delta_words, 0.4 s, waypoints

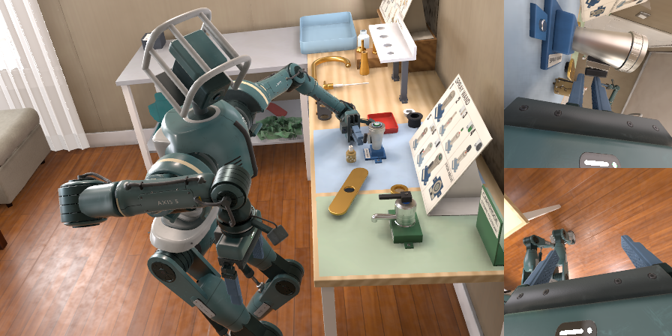R -102 696 679, 0 100 0, -34 0 -94, 110. L 261 959 1543, 10 2 -99, 2 -100 -2, 15. Base. Camera 1023, -7 55 83, 99 13 0

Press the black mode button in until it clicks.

R left 2 near 1 tipaway 0 L right 3 up 9 near 1 tipnear 1 tipright 1 close 6 B500500500
